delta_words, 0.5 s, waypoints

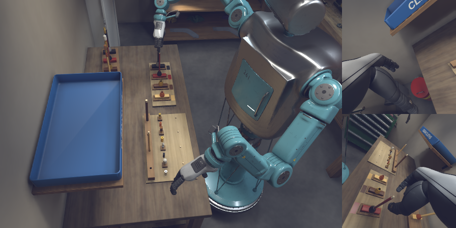R -24 881 1182, 2 100 -4, -24 -4 -97, 21, tips 15 21 124, 15 72 126, 6 43 74. L 93 811 380, 0 100 0, 91 0 43, 96, tips 15 12 123, 21 -106 124, 4 -106 125. Base. Camera 1104, 3 77 63, 100 -4 0

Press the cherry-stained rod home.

R right 3 up 3 away 15 tipaway 0 close 1t500500500i500500500m500501499 L right 0 B500500500
